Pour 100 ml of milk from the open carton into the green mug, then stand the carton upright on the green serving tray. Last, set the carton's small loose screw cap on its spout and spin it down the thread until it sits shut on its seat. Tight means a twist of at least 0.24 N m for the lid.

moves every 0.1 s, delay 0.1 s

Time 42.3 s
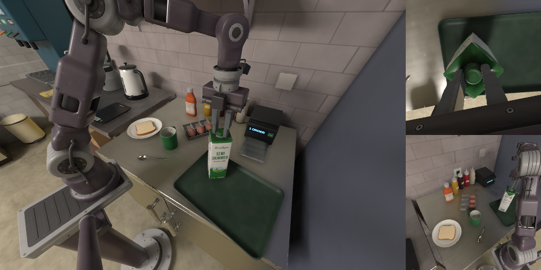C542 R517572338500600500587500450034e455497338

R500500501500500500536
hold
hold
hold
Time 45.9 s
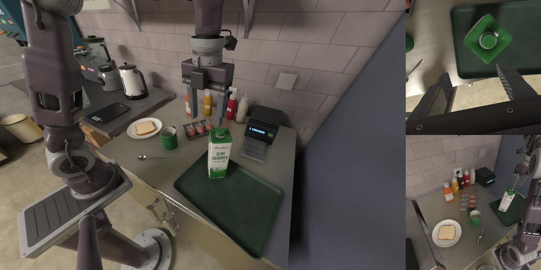C542 R505558335500600500587500450070e443490331

done
